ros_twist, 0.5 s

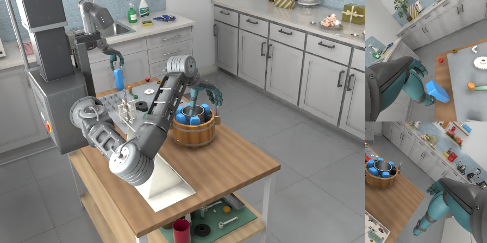R 401 -400 394, 0 0 -100, 98 17 0, 96, tips 15 -12 123, 21 106 124, 4 106 125, -13 107 122. L 508 732 167, 0 0 -100, -91 -42 0, 64, tips 15 -7 124, 24 -87 125, 6 -86 125, -10 -41 66. Base. Camera -254 -1375 1035, 43 74 -51, 85 -53 -6

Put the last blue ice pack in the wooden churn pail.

right_twist: {linear: {x: 0.000, y: 0.000, z: 0.000}, angular: {x: 0.00, y: 0.00, z: 0.00}}
right_gripper: {position: 0.096}
right_thumb: {thumb_x: 0.000, thumb_y: 0.000, thumb_z: 0.000}
right_index: {index_x: 0.000, index_y: 0.000, index_z: 0.000}
right_middle: {middle_x: 0.000, middle_y: 0.000, middle_z: 0.000}
right_ring: {ring_x: 0.000, ring_y: 0.000, ring_z: 0.000}
left_twist: {linear: {x: 0.002, y: 0.002, z: -0.078}, angular: {x: 0.00, y: 0.00, z: 0.02}}
left_gripper: {position: 0.065}
left_thumb: {thumb_x: 0.000, thumb_y: 0.000, thumb_z: 0.000}
left_index: {index_x: 0.000, index_y: 0.000, index_z: 0.000}
left_middle: {middle_x: 0.000, middle_y: 0.000, middle_z: 0.000}
left_ring: {ring_x: 0.000, ring_y: 0.000, ring_z: 0.000}
cmd_vel: {linear: {x: 0.000, y: 0.000}, angular: {z: 0.000}}
